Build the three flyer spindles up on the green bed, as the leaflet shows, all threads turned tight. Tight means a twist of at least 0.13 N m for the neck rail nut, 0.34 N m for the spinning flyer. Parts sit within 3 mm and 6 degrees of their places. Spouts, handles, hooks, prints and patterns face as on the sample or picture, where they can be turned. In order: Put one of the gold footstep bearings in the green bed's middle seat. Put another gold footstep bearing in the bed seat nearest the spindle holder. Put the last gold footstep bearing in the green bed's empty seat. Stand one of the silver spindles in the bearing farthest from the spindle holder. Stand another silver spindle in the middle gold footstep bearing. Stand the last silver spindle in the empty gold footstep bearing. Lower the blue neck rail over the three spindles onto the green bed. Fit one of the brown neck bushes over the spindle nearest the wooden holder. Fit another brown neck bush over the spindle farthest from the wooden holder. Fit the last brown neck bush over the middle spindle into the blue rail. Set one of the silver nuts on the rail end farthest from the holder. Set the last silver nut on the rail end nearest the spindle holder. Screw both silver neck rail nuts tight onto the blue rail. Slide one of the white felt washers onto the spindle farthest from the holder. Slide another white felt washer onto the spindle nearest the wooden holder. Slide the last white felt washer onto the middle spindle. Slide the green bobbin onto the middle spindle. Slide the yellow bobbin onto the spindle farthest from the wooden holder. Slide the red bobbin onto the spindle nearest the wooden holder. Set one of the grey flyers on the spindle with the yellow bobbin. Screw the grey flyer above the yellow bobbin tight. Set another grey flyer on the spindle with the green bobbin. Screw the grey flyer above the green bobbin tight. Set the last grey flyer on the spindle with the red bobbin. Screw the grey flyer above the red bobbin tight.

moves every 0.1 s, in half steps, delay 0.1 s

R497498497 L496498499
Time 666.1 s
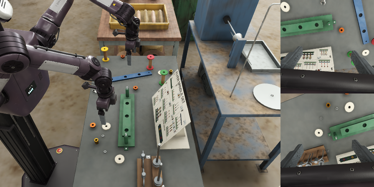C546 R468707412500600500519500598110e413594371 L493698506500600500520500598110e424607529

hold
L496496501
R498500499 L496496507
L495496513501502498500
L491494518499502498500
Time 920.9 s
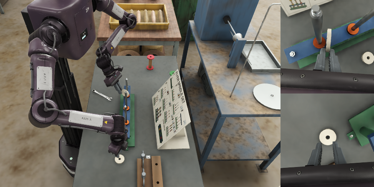C546 R480767394499600501543500590024e417662376 L477749488544585470456491411007e483681583

L491470485471496507500e474492543
L490462483464494509500
L490460481462494511500
L490460481464494511500
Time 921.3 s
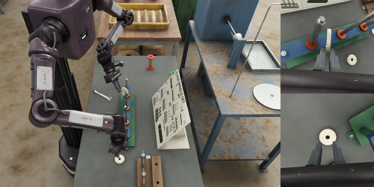C546 R480767395499600501543500590024e417662376 L476742484540579453461469414007e478678592

L490460481464494511500
L492460483462494511500
L493460486462492511500
L493458486462494511500
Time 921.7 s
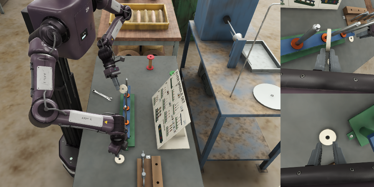C546 R480767395499600501543500590024e417662376 L475734480536567435469443424007e475674599

L495460488464494509500
L494460490464494509500
L495462497464494511500
L499468504466494510500
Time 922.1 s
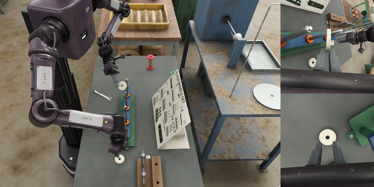C546 R480767395499600501543500590024e417662376 L474725477535549420478422442007e473671603

L504478518471494507500
L507488529473496507500
L510492532471496509500
L513492530466494510500
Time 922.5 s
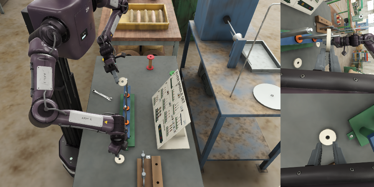C546 R480767395499600501543500590024e417662376 L475721481535533412486409460007e470667608

L512492526464492509500
L509492521464494509500e497508497
L508492517466494510500
L509492515471494509500
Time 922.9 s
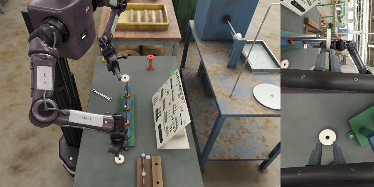C546 R479767395499600501543500590024e417662376 L478719486538512408495401485007e468668609

L505494512478496507500
L502496509484498504500
L501498504491498502500
hold
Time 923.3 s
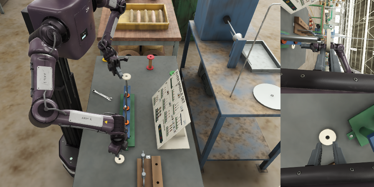C546 R480767395499600501543500590024e417662376 L479718488540500408500400500007e467670608

hold
L498500501
L498506501
L497512503
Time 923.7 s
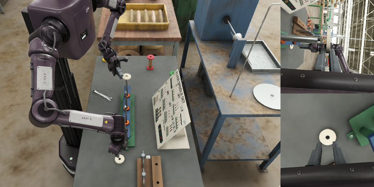C546 R480767395499600501543500590024e417662376 L479719488540500408500400500007e467670607

L499514504
L499514504
L498512501
L498512499
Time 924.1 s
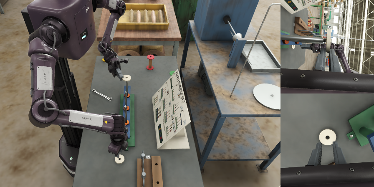C546 R480767395499600501543500590024e417662376 L479722489540500408500400500007e466672606

L500512500
L499512502
L498512501
L498510501
